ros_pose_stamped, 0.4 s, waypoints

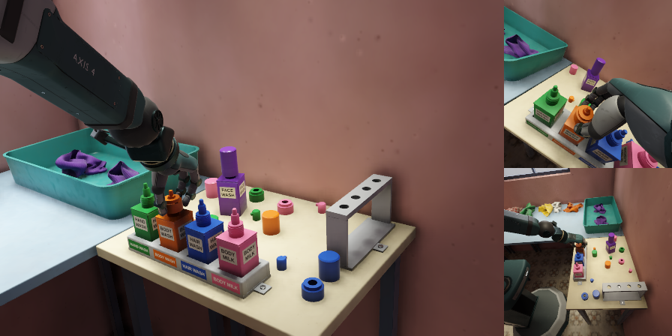R 508 229 915, -1 29 -96, 100 6 1, 34, tips 15 22 124, 24 71 125, 6 71 124. Base. Camera 7 -395 1269, 71 61 -35, 63 -78 -7
pose: {position: {x: 0.5084, y: 0.2293, z: 0.9155}, orientation: {x: -0.679, y: -0.720, z: -0.103, w: 0.102}}
gripper: {position: 0.0338}
thumb: {thumb_x: 0.0146, thumb_y: 0.0219, thumb_z: 0.1245}
index: {index_x: 0.0241, index_y: 0.0708, index_z: 0.1254}
middle: {middle_x: 0.0059, middle_y: 0.0706, middle_z: 0.1245}
base: {forward: 0.0000, left: 0.0000, turn_left: 0.000}

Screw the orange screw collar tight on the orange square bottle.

pose: {position: {x: 0.5074, y: 0.2322, z: 0.9157}, orientation: {x: -0.370, y: -0.920, z: 0.043, w: -0.123}}
gripper: {position: 0.0379}
thumb: {thumb_x: 0.0137, thumb_y: 0.0203, thumb_z: 0.1243}
index: {index_x: 0.0241, index_y: 0.0733, index_z: 0.1254}
middle: {middle_x: 0.0059, middle_y: 0.0725, middle_z: 0.1244}
base: {forward: 0.0001, left: 0.0000, turn_left: 0.000}
